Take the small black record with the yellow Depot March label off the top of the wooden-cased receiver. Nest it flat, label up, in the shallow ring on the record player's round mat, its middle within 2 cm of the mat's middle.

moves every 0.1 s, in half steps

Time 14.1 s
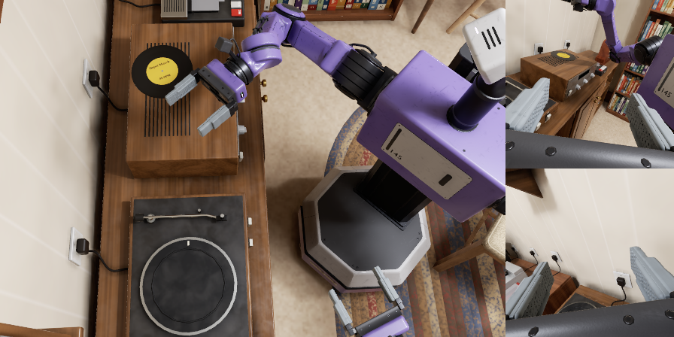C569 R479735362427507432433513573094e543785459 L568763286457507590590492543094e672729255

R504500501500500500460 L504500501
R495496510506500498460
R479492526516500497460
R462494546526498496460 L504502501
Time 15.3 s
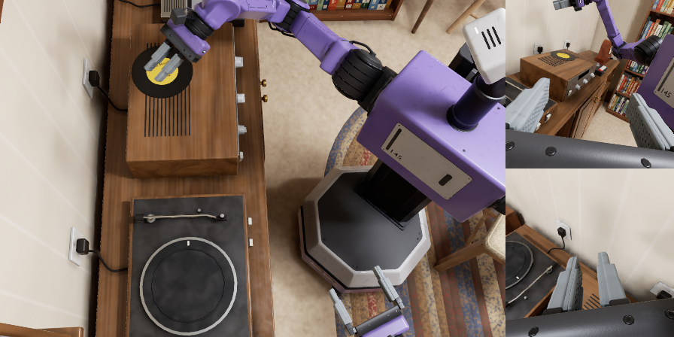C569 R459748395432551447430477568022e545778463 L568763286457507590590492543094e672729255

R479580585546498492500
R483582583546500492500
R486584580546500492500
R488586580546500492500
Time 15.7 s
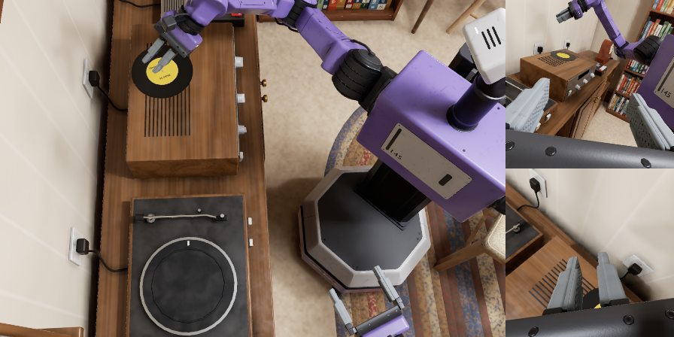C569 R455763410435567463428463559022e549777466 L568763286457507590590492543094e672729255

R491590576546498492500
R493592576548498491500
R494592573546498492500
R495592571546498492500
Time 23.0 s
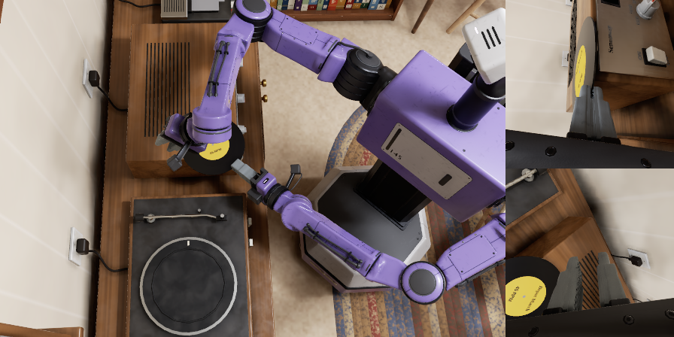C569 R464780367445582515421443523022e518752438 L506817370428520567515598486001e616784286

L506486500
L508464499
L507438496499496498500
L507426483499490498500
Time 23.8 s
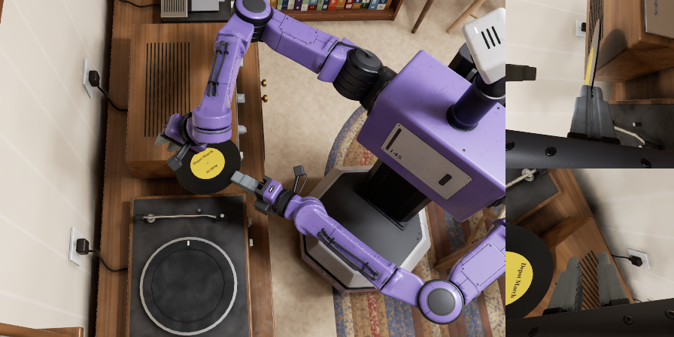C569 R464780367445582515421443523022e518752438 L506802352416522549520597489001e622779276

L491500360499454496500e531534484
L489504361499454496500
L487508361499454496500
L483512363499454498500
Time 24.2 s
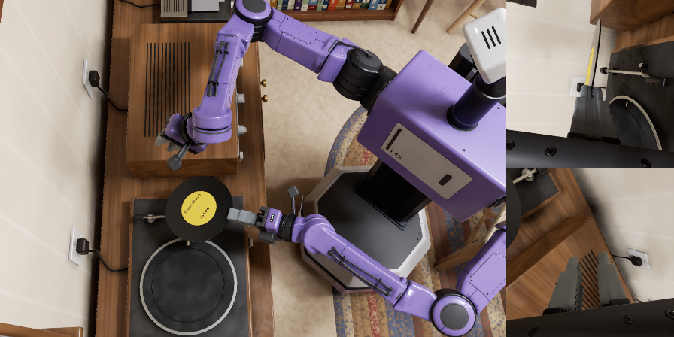C569 R464780367445582515421443523022e518752438 L503802327406525524524597495001e630785270

L481520363499454498500
L480532366499454498500
L479554375499454496500e486538536
L482574390499458496500
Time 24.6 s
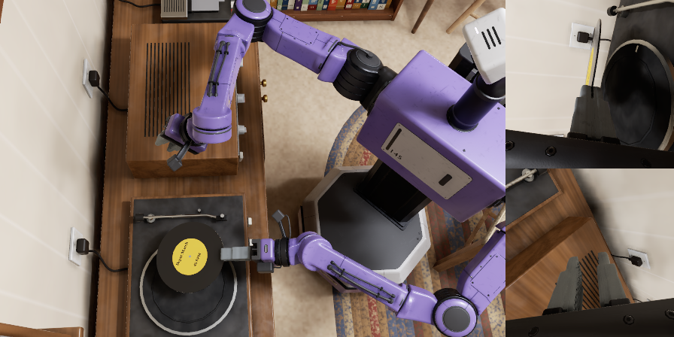C569 R464780367445582515421443523022e518752438 L499808304404527497527596502001e633790271

L488582422499468498500
L494578454498482501500
L500566481498492501500
L504550494499496498500
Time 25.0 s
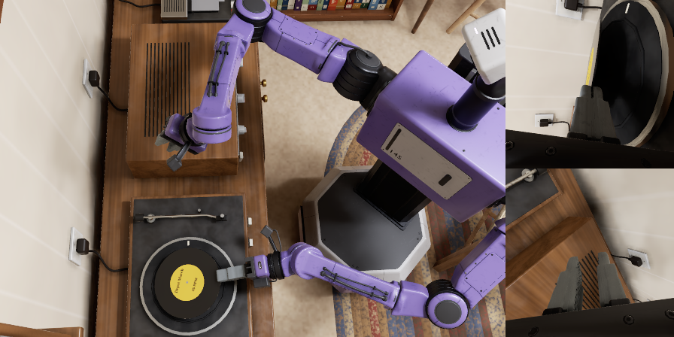C569 R464780367445582515421443523022e518752438 L497821295405527486527596504001e632798276

L508542499501498485500
L511540501503500472500
L511538501505500465500
L511532501504500467500
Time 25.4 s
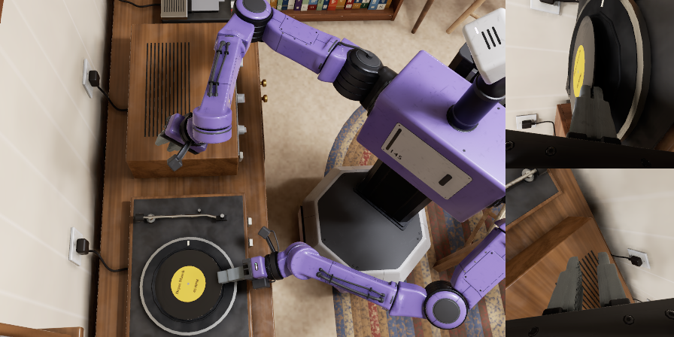C569 R464780367445582515421443523022e518752438 L498828296410542487541591506001e630794276

L508522499503500478500
hold
hold
hold
L503502503
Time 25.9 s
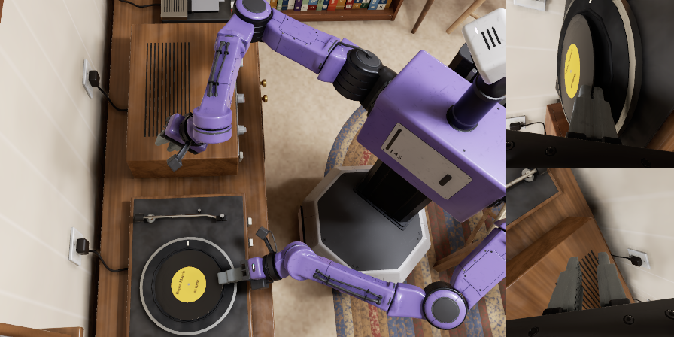C569 R464780367445582515421443523022e518752438 L498830295413548487547588507002e628790275

L504502505
hold
hold
hold
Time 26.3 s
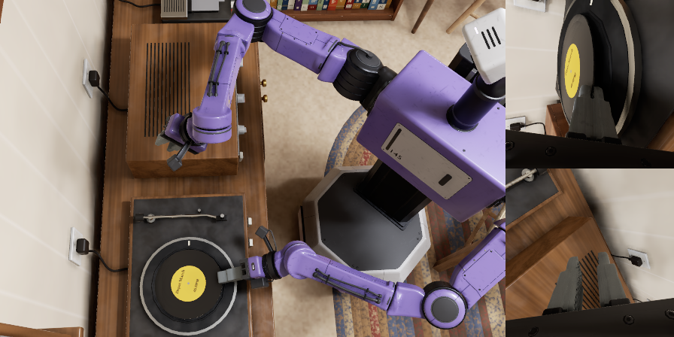C569 R464780367445582515421443523022e518752438 L498830296413548487547588507002e628790275

hold
L506502500499500498515
L509502501499500498511
L516498503
L525492505
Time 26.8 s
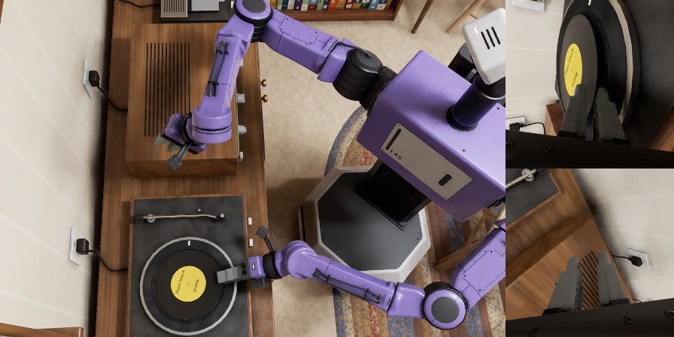C569 R464780367445582515421443523022e518752438 L499830296413548487548588507013e628790275

L537480505e504496494
L551470507501500497500e512494486
L568450510503500491500e514468470
L581430512503500482500e514438458
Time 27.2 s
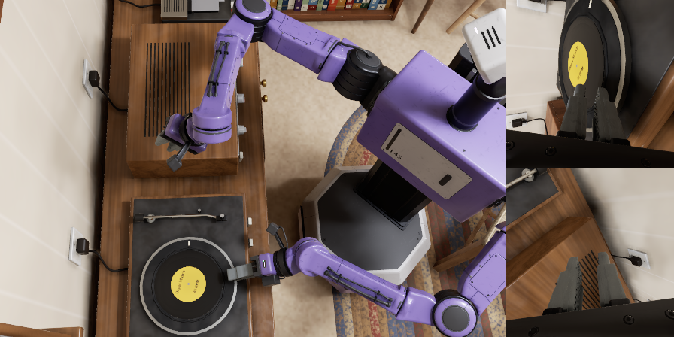C569 R464780367445582515421443523022e518752438 L506824297414550487549587508013e633789269

L588416512504500473500e507418458
L586412512503502470500
L571422511504502473500
L551442509502500480500
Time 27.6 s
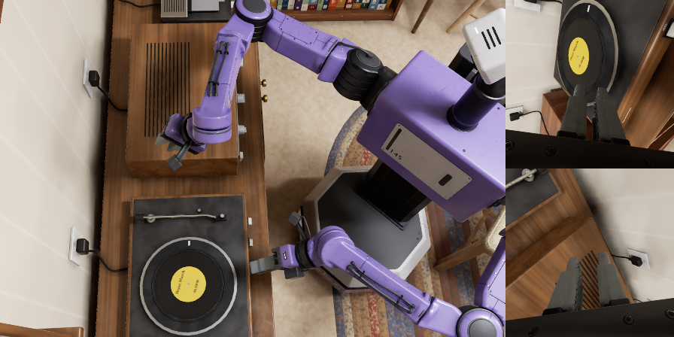C569 R464780367445582515421443523022e518752438 L520809299423563489562578509013e638774260

L529468505502500487500
L513486502
L506496500
hold
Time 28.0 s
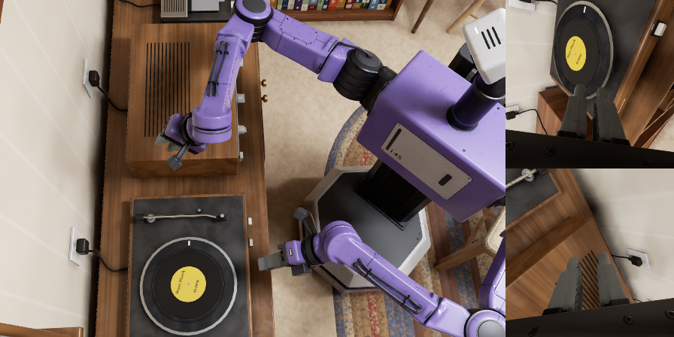C569 R464780367445582515421443523022e518752438 L524805300427567489566574510013e639770259

hold
R504498501500500500540 L504500501501500502540
R504498501500500500540 L504500499501500502540
R504500501500500500540 L504502499500500500540
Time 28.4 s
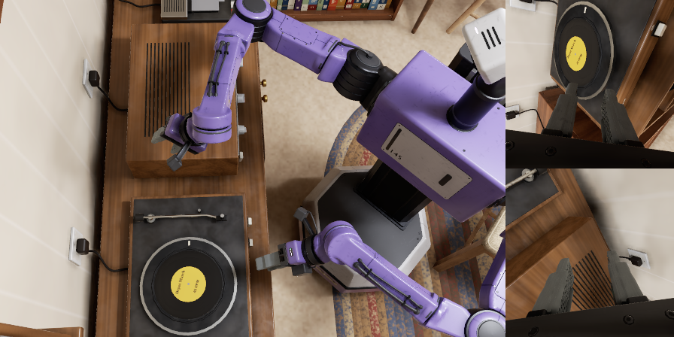C569 R464780367445582515421443523058e518752438 L524805300426567490566574510046e639770259

R504500501500500500536 L504502499500500500540
L504502501500500500539
hold
hold
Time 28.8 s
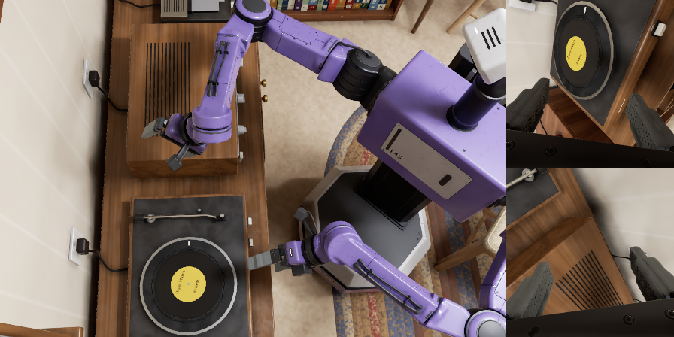C569 R464780367445582515421443523094e519752438 L524805300426567490566574510094e639770259

hold
hold
hold
hold
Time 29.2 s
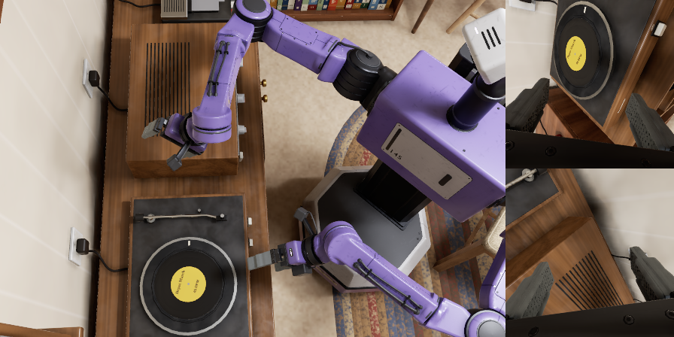C569 R464780367445582515421443523094e519752438 L524805300426567490566574510094e639770259

hold
hold
hold
hold
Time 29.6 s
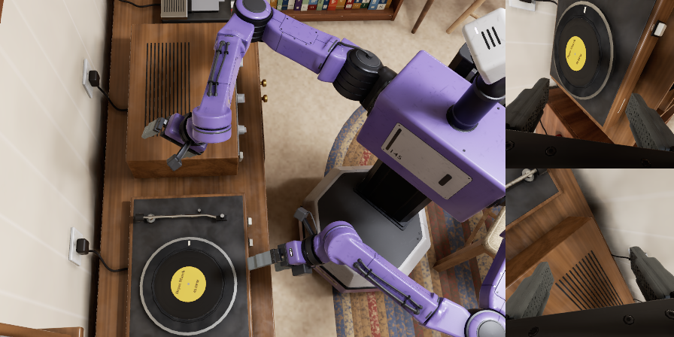C569 R464780367445582515421443523094e519752438 L524805300426567490566574510094e639770259

done
